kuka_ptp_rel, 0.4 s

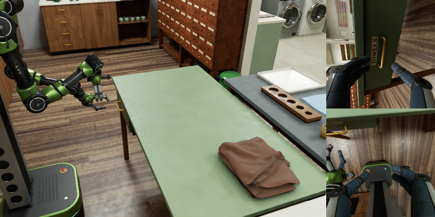R joints -17 3 112 35 -100 119, 451 -52 911, 0 -6 -100, -2 -100 6, 49, tips 0 -34 146, 12 32 147, -12 32 147. L joints -17 -15 89 -10 -48 22, 508 142 749, 93 -1 -38, -38 1 -93, 48, tips 0 33 145, 12 -32 147, -12 -32 146. Torso joints 658. Base. Camera 320 -1504 1687, 29 80 -52, 94 -34 0

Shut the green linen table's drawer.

R: PTP_REL {A1 4.25, A2 -6.24, A3 6.87, A4 0.94, A5 1.34, A6 -6.32}
R: GRIP(54.9)
R: SET_thumb({thumb_x 0.0, thumb_y -3.4, thumb_z 0.0})
R: SET_index({index_x 0.0, index_y 2.6, index_z 0.0})
R: SET_middle({middle_x 0.0, middle_y 3.3, middle_z 0.0})
L: PTP_REL {A1 -1.49, A2 -5.83, A3 11.22, A4 1.10, A5 -8.09, A6 -0.13}
L: GRIP(54.2)
L: SET_thumb({thumb_x 0.0, thumb_y 1.2, thumb_z 0.0})
L: SET_index({index_x 0.0, index_y -1.1, index_z 0.0})
L: SET_middle({middle_x 0.0, middle_y -1.3, middle_z 0.0})
